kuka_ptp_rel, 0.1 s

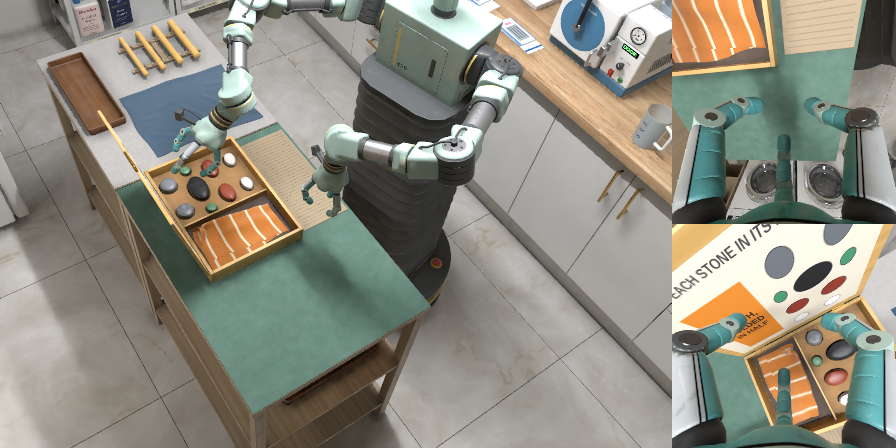R joints 106 31 -121 82 -135 73 28, 710 -277 284, 57 -26 -78, -81 -32 -49, 93, tips 0 -54 147, 47 27 147, -47 27 147. L joints 96 18 -106 98 -113 83 -116, 505 30 206, 7 -8 -99, -99 -16 -6, 54, tips 0 35 146, 30 -17 146, -30 -17 146. Torso joints 497. Base. Camera 1388 669 1604, -49 -33 -81, -65 76 9

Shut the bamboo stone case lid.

R: PTP_REL {A1 0.94, A2 0.39, A3 -0.35, A4 -0.25, A5 0.43, A6 -1.46, A7 -4.08}
R: GRIP(93.0)
L: PTP_REL {A1 0.95, A2 1.83, A3 -0.74, A4 1.27, A5 0.66, A6 0.84, A7 -1.72}
L: GRIP(53.8)
